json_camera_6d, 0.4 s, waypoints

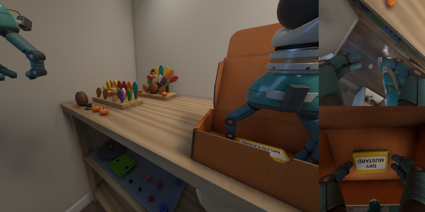R 205 84 211, 6 93 37, 82 17 -55, 91, tips 0 -55 146, 12 53 147, -12 54 147. L -319 -62 244, 0 89 46, 100 0 0, 42, tips 0 30 129, 12 -29 130, -12 -29 130. Base. Head 0 17. Camera 1080, 0 -96 -30
{"right": {"position": [0.205, 0.084, 0.211], "rotation": [0.574, -0.339, 0.746, 0.817, 0.170, -0.551], "gripper": 0.091, "thumb": [0.000, -0.055, 0.146], "index": [0.012, 0.053, 0.147], "middle": [-0.012, 0.054, 0.147]}, "left": {"position": [-0.319, -0.062, 0.244], "rotation": [0.003, -0.460, 0.888, 1.000, 0.003, -0.002], "gripper": 0.042, "thumb": [0.000, 0.030, 0.129], "index": [0.012, -0.029, 0.130], "middle": [-0.012, -0.029, 0.130]}, "base": [0.000, 0.000, 0.000], "head": [-0.002, 0.300]}

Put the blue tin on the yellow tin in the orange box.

{"right": {"position": [0.205, 0.042, 0.178], "rotation": [0.573, -0.340, 0.745, 0.817, 0.170, -0.551], "gripper": 0.078, "thumb": [0.000, -0.047, 0.146], "index": [0.012, 0.047, 0.147], "middle": [-0.012, 0.047, 0.147]}, "left": {"position": [-0.320, -0.062, 0.244], "rotation": [0.003, -0.474, 0.881, 1.000, 0.005, -0.001], "gripper": 0.043, "thumb": [0.000, 0.030, 0.129], "index": [0.012, -0.030, 0.130], "middle": [-0.012, -0.030, 0.130]}, "base": [0.000, 0.000, 0.000], "head": [0.001, 0.301]}
